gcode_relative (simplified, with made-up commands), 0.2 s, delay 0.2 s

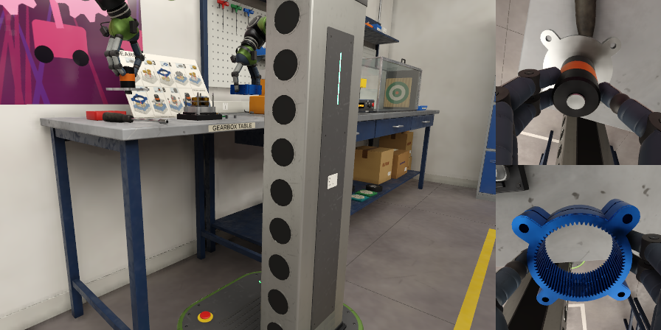R 309 -208 966, 0 1 -100, 3 -100 -1, 78, tips 0 -48 145, 12 47 146, -12 47 147. L 376 225 1002, 0 0 -100, 28 -96 0, 33, tips 0 25 144, 12 -24 146, -12 -25 146. Base. Camera -528 671 918, 67 -72 -20, -73 -68 1

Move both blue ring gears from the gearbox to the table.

T1 G91 G1 X0.4 Y0.0 Z-26.5 A0.0 B0.0 C0.0 S63.4
T2 G91 G1 X0.3 Y0.2 Z-0.1 A0.0 B0.0 C0.0 S18.0
